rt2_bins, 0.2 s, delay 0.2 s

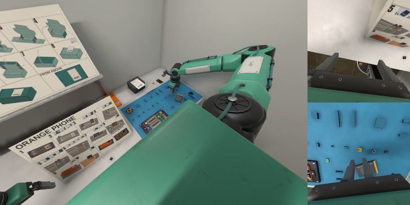R 434 -546 65, 0 0 -100, 25 -97 0, 22. L 365 332 154, 0 0 -100, 2 -100 0, 110. Base. Head -42 53. Camera 108 -50 688, 44 -40 -80, -67 -75 0

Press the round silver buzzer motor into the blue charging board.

0 131 118 123 128 127 115 205 128 128 128 128 128 128 0 128 128 128 128 128
